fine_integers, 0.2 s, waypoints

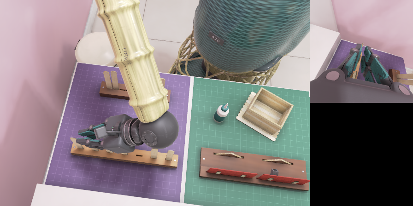R 725 -36 146, 45 -63 -63, -81 -58 0, 11. Camera 793 230 899, -32 -25 -91, -67 74 3
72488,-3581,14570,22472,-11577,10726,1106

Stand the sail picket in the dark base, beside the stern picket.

72431,-3611,14661,22503,-11571,10731,0
